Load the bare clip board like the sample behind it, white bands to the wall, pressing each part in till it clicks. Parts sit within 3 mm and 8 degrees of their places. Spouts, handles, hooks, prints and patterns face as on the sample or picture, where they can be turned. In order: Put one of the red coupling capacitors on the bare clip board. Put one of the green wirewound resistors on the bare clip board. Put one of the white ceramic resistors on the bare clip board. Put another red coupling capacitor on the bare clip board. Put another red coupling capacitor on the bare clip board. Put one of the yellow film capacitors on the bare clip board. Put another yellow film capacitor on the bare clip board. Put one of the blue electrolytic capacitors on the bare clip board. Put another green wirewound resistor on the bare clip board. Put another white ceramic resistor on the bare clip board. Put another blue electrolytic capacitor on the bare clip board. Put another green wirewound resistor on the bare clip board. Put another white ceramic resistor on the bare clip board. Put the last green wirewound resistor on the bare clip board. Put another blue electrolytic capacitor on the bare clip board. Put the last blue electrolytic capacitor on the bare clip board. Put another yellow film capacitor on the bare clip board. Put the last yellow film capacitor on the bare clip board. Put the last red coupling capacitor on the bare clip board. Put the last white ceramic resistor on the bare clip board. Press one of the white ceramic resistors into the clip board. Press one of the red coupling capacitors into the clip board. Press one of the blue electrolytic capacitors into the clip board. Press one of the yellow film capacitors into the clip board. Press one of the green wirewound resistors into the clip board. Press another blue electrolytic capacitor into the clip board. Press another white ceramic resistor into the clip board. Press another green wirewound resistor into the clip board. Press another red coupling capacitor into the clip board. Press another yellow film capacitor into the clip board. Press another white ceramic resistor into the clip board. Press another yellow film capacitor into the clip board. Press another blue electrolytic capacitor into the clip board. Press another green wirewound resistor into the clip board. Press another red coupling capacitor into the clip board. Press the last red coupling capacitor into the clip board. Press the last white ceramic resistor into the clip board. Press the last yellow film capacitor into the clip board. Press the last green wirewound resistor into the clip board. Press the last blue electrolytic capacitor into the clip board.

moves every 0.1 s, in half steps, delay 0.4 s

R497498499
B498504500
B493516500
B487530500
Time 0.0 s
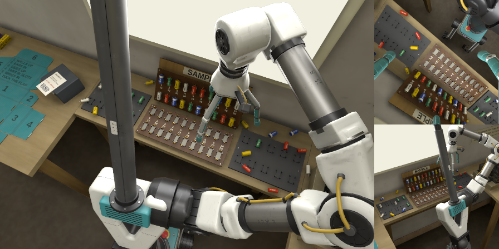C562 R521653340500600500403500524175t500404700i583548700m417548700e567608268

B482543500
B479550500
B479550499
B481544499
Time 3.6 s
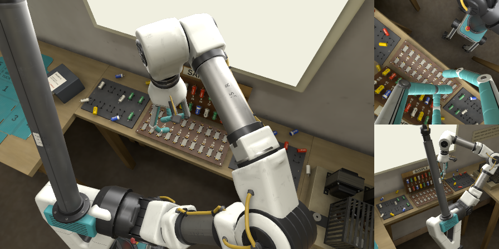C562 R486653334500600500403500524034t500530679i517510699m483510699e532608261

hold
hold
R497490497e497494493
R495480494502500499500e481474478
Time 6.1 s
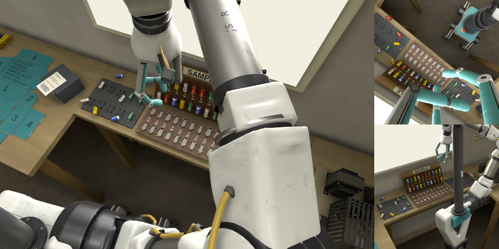C562 R485616333500600501403500524049t500553654i517510699m483510699e516563250

hold
hold
R497496497
hold
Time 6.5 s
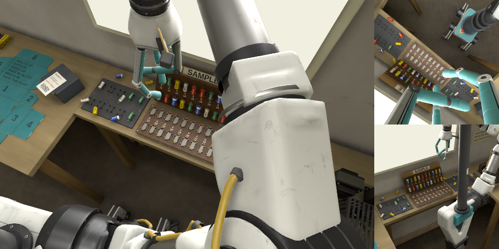C562 R486609333500600500403500524049t500553654i517510699m483510699e516555251

hold
hold
R499496498
R505496498502502499500
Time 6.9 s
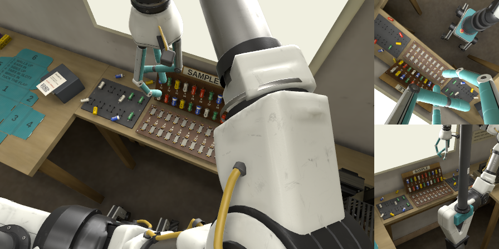C562 R486609334500600500403500524049t500553654i517510699m483510699e516555251

R520498495503504497500
R536498493505506496500e508506474
R557500490508508494500e510508463
R577500485510512493500e512512449
R593502478512514492500e516518438
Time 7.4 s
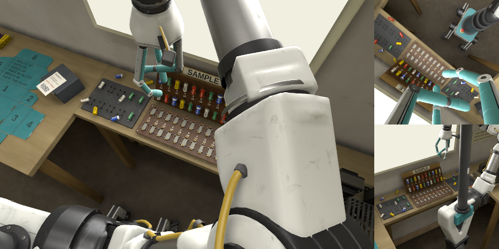C562 R487609334500600500403500524049t500553654i517510699m483510699e516555251

R610504473514516492500e518522428
R626510463516516491500e520528421
R639516453516518491500e522534411
R648524443516518491500e522542407
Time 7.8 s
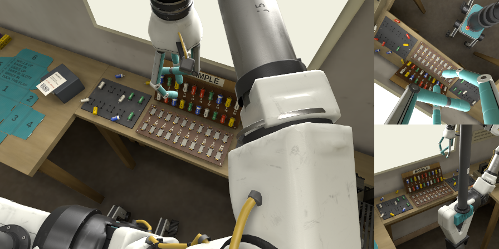C562 R496610333503600505404501529049t500553654i517510699m483510699e517556246

R653536431514518492500e525550403
R656548424514518492500e527560403
R655562415512516492500e527570403
R651578411510514493500e527578404
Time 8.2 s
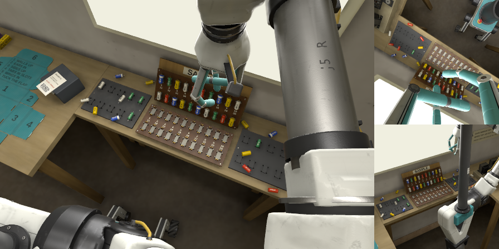C562 R515611329507599512407502537049t500553654i517510699m483510699e520560233

R644596410509510496500e530586410
R631612411505508498500e530594416
R616626415505504498500e532600424
R598640425504500498500e532606433
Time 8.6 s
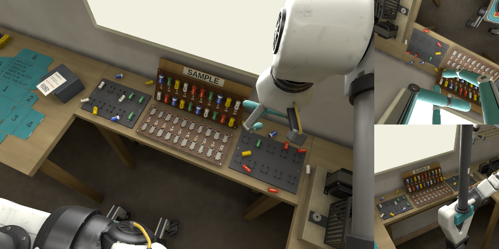C562 R540618318512598519411502546049t500553654i517510699m483510699e524569217

R581648435502496499500e531608442
R562656448501492502500e532608455
R546658462501488502500e532608464
R528656474498484501500e532606475
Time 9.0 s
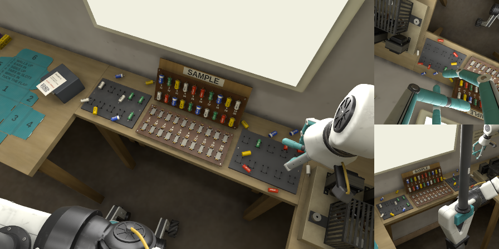C562 R565638303514596523414500550049t500553654i517510699m483510699e529583203

R516652486498480501500e532602483
R502644499498478501500e532598492
R493634508500478500500e528590499
R484622514499476498500e526582504
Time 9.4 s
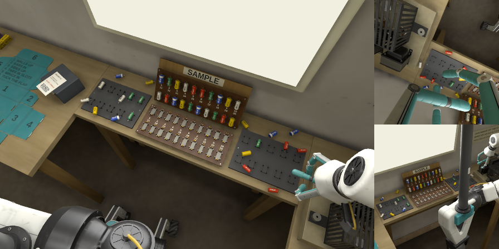C562 R575660295512596525412498547049t500553654i517510699m483510699e533600194

R480610518499476498500e523572507
R477596521499478498500e522566510
R477582521501480497500e517558510
R477568521501482497500e516550512
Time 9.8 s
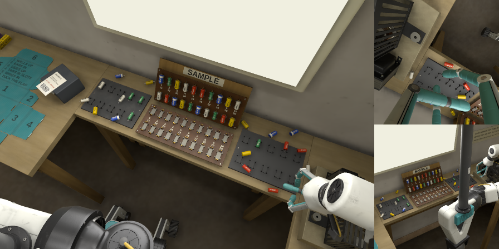C562 R577687294508596526407498535049t500553654i517510699m483510699e538616192

R478554519501484497500e512536512
R481540515499486498500e510528509
R485528511499490498500e508520507
R490514507
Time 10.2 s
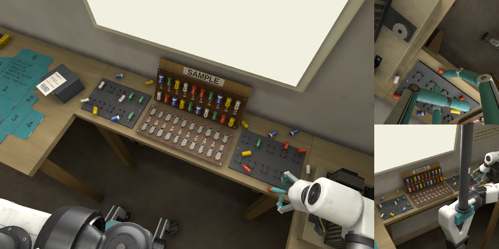C562 R574703298505596527403499524049t500553654i517510699m483510699e541627193

hold
hold
hold
hold
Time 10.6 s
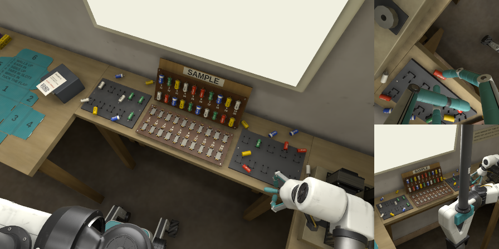C562 R571710300504596527401500516049t500553654i517510699m483510699e543632195

R501506506502498499500
R501516513502496499500
R501524513
R501526506
R499522503500498500500
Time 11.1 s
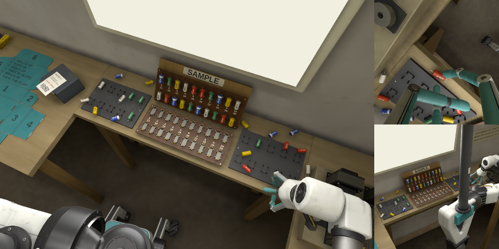C562 R571711301504596527401500516049t500553654i517510699m483510699e543632195

R497516499
hold
R497502499
hold
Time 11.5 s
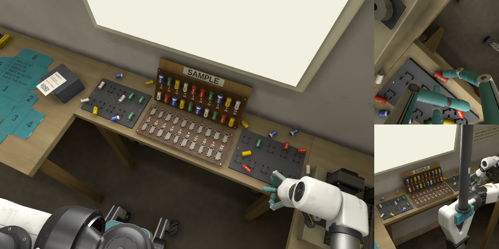C562 R571714303504596528401500514049t500553654i517510699m483510699e545633197

hold
Ri490494500m510494500
hold
hold
Ri495498500m505498500
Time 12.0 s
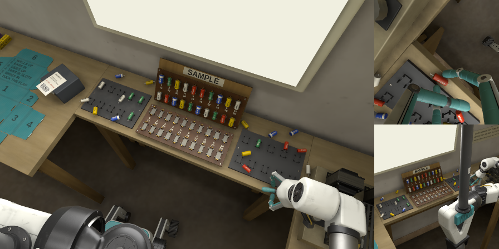C562 R571716303504596527401500514049t500553654i517510699m483510699e545633197

Ri493498499m508498499
R497498499i490498497m511498497
Ri488498496m513498495
Ri487498495m515498494
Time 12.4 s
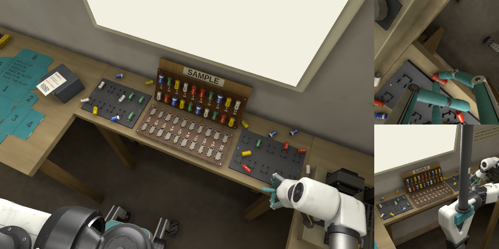C562 R571716303504596527401500514038t500553654i510505700m489505700e545633197

Ri486499494m517499493
hold
hold
hold
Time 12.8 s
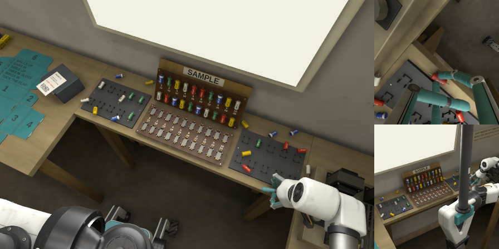C562 R571716303504596528401500514037t500553654i509504700m490504700e545633197

R497492499
R497484499
R497474499
R494468501500498500500
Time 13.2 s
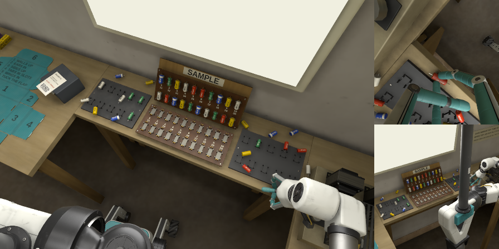C562 R571716303504596527401500514036t500553654i510504699m491504699e545633197

R483460510497490499500
R464452523497478497500e513506518
R432450548491454495500e530508542
R402454570489434494500e545510572
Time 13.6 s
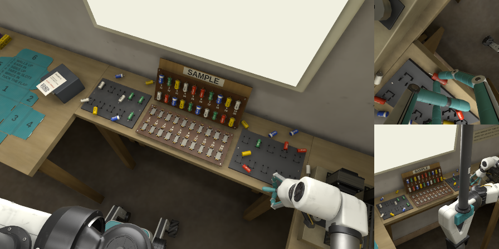C562 R571715303504596527401500514037t500553654i510505699m492505699e545632197

R377464588486416493500e558512601
R363474596486406493500e562512624
R356482599489402494500e559516642
R354490600490400498500
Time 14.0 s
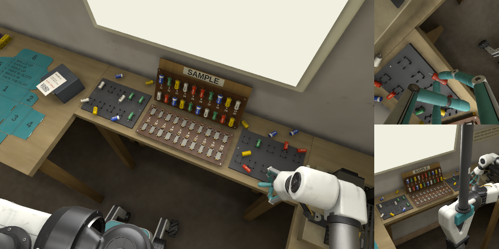C562 R567708306502597526400501503037t500553654i510505699m492505699e546633199

R358498599492400501500
R364504593495406502500
R383514576497420503500
R408518559499440503500
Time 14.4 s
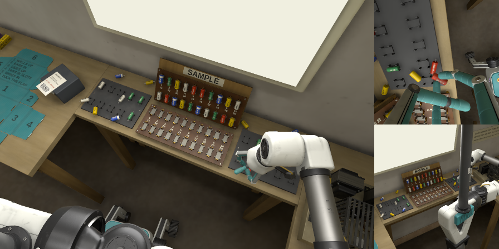C562 R546704320495598518410504456037t500553654i510505699m492505699e556635218

R443514534499462503500
hold
R489502505
hold
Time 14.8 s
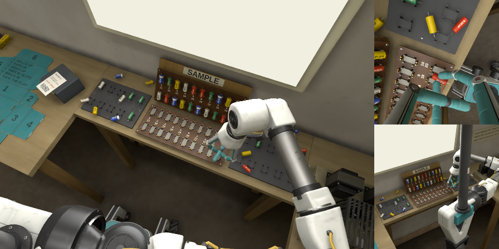C562 R524705335487599509445501417037t500553654i510505699m492505699e562638244

hold
hold
R497504499
R497510499500498500500
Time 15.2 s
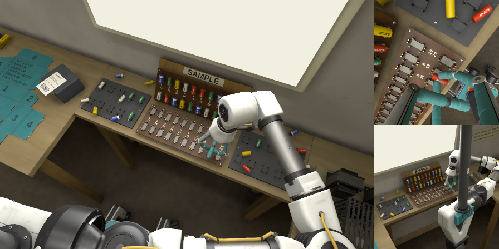C562 R517707339485599506460499409037t500553654i510505699m492505699e562640253

R497516499
R496518500
R496516500
R497512499
hold
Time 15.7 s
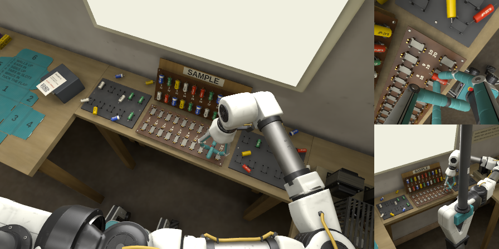C562 R517708339485599506460499408037t500553654i510505699m492505699e562640253

hold
hold
hold
Ri507504500m490506500
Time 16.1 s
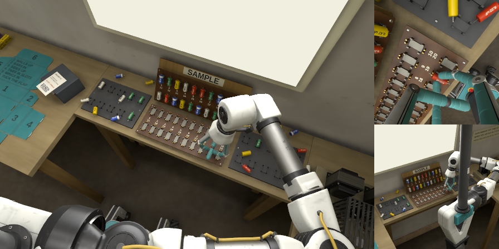C562 R517711339485599506460499408037t500553654i510505699m492505699e562641253

Ri510506500m488507499
Ri513507500m488506499
Ri504502500m496502500
Ri497499501m503498501
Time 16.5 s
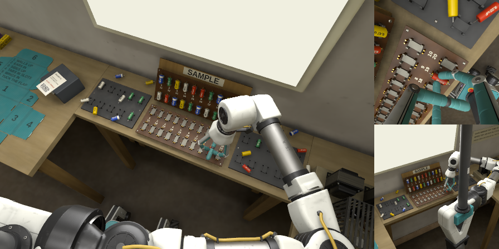C562 R517711339485599506460499408037t500553654i510505699m491505699e562641253

Ri493497502
Ri492496501m504498501
Ri498499500
Ri502501499
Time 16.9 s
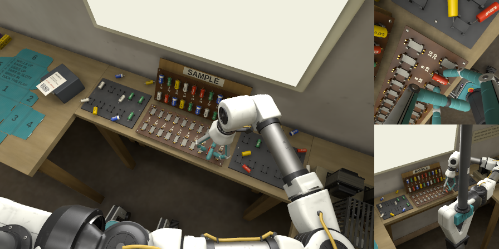C562 R517711339485599506460499408052t500553654i519510699m480511698e562641253

hold
hold
hold
R497488499
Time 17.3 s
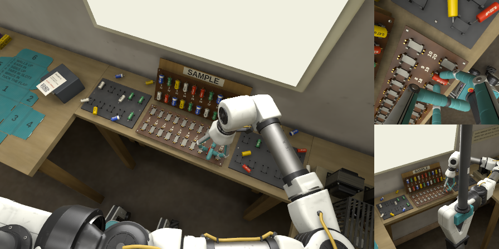C562 R517711339485599506460499408044t500553654i512507700m484509700e562641253

R499476498
R512460501500500496500
R531450506499500494500e500486500
R570450515495500489500e501484506
R606456521493500484500
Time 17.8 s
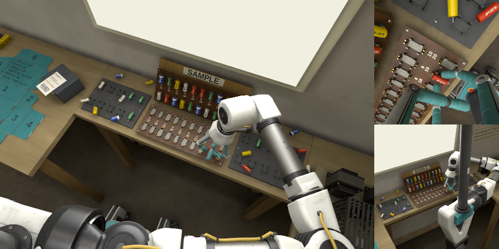C562 R517711339485599506460499408046t500553654i515508700m485509700e562641253

R636470525490498478500
R652482526489498476500
R655498527489500474500
R647514526491500475500
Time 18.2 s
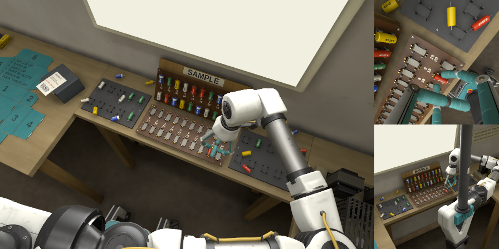C562 R522705340488599505460500408046t500553654i515508700m485509700e562639253

R619530521493500479500
R587538514495500485500
R549530507
R522518501499500494500
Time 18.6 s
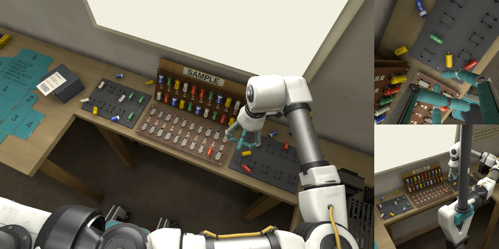C562 R543701344497600501461499408046t500553654i515508700m485509700e562638257

R506506499
hold
hold
hold
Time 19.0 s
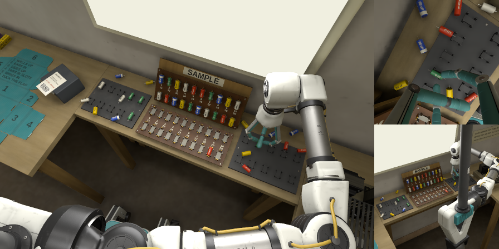C562 R562706347507600496461499408046t500553654i515508700m485509700e562639261

R488506503
R483516506
R483526506
R488528503
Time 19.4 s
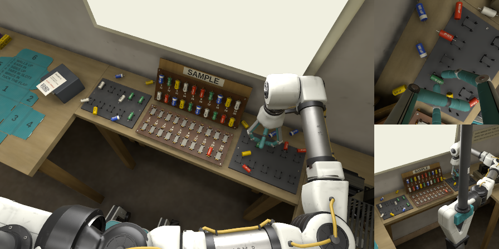C562 R564708347509600496461500408046t500553654i515508700m485509700e562639261

R493524499
R495518498
hold
hold
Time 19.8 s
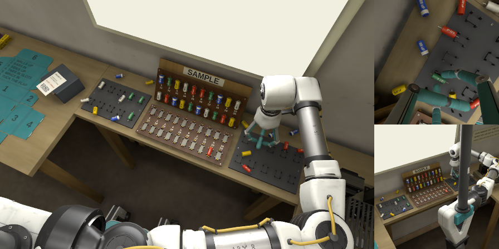C562 R562711348509600496461500408046t500553654i515508700m485509700e562640261

hold
hold
Ri494497500m506497500
hold
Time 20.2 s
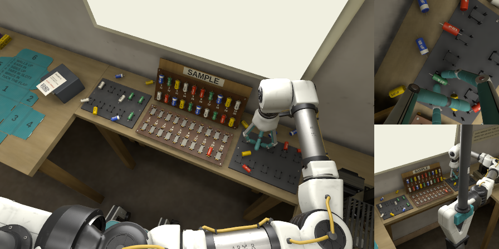C562 R562714348509600496461500408046t500553654i515508700m485509700e562641262

Ri496498500
Ri496498500
Ri494497499m502498500
Ri492496498m503498499
Ri491496497m504497499
Ri491497496m505498498
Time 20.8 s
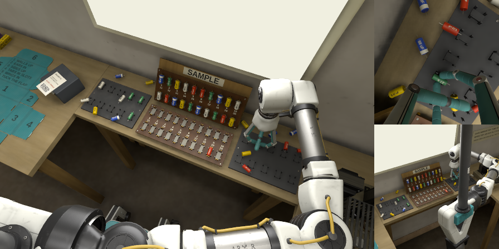C562 R562714348509600496461500408040t500553654i512506700m489506700e562641261

Ri490497495m506499497
Ri490498495
hold
hold
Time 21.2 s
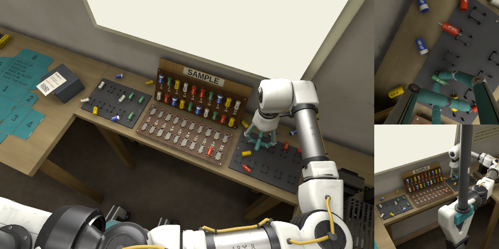C562 R562714348509600496461500408038t500553654i510505700m490505700e562641261

R497490499
R497484499
R497474499
R495468498
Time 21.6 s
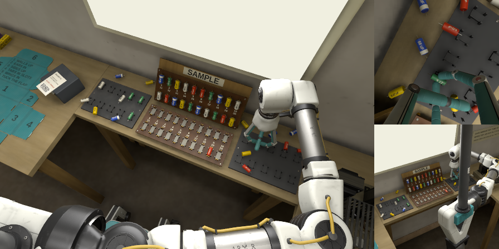C562 R562714348509600496461500408037t500553654i510504698m490504699e562641261

R484460498
R467456495e500486504
R433454493498500501500
R401456489
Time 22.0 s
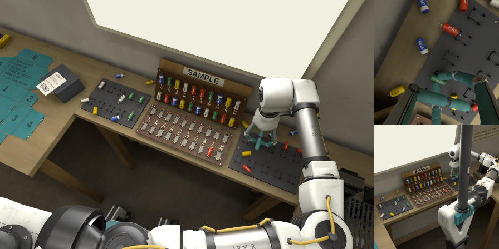C562 R562713348509600496461500408037t500553654i509504698m489505699e562640262

R373466486496500500500
R357476485
R348486483496500502500
R345496482496500502500
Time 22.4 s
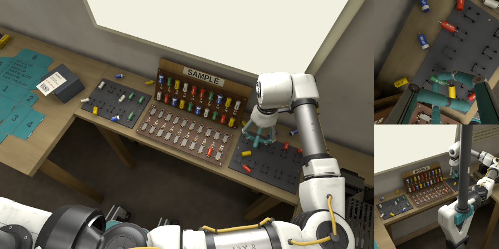C562 R558707348509600496461500408037t500553654i508504698m489505699e562638262

R349506482e490504555
R359516484496498502500
R387526487
R419532490
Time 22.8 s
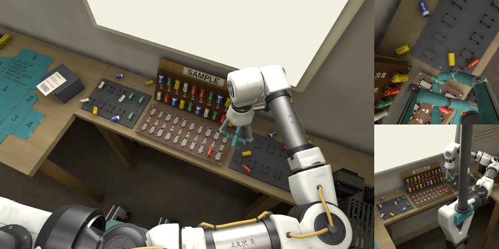C562 R537702346509599495461499408037t500553654i508504698m489505699e561638267

R453526493499500503500
R476514495
hold
hold
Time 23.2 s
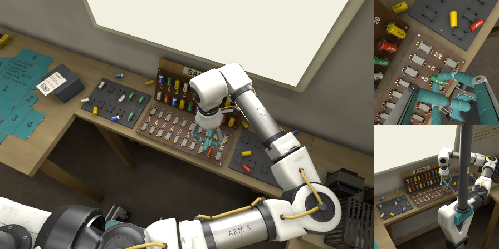C562 R514705343509599493462497408037t500553654i508504698m489505699e559639276

hold
hold
R501504497504514498500
R500512496505526498500
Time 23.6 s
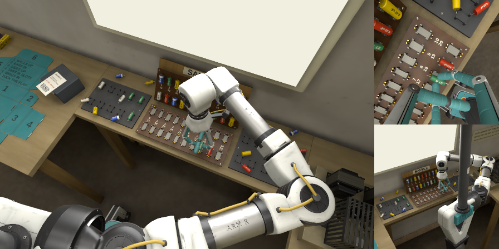C562 R509708342508599493462496408037t500553654i508504698m489505699e559640279

R500518496505524498500
R500518496
R499516498
R499510498502502499500
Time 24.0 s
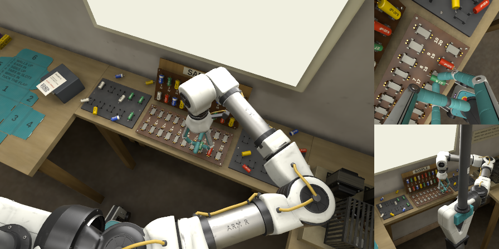C562 R509709342508599493459497409037t500553654i508504698m489505699e559641279

R497506499
hold
hold
hold
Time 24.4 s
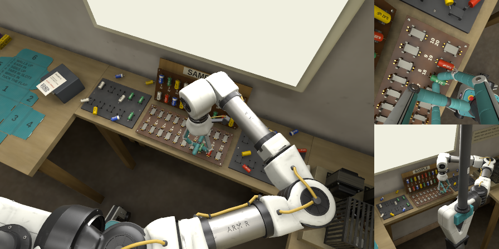C562 R509712342508600494451499413037t500553654i508504698m489505699e559642278

hold
Ri511507499m490506500
Ri509505498m488507500
Ri510505497m487507499
Ri506503501m496503500
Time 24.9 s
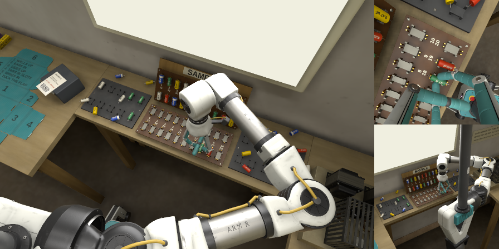C562 R509713342508600495451500413037t500553654i508504698m489505699e559642277

Ri502501503m503501501
Ri499500503m509499502
Rm512499502
Ri498499500m513498501
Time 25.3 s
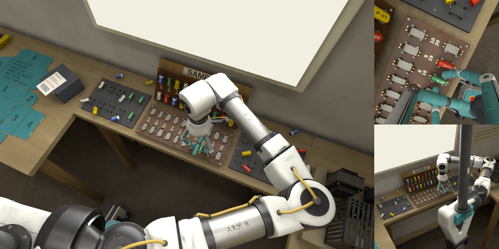C562 R509713342508600495451500413052t500553654i517509695m478510699e559642277

Rm509498500
Ri499500501m498499499
Rm491500497
Rm488500497
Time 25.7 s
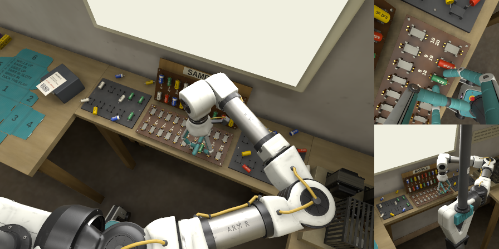C562 R509713342508600495451500413049t500553654i519510698m484509700e559642277

Rm492502499
Rm500502501
R497496499m504501501
R497488499
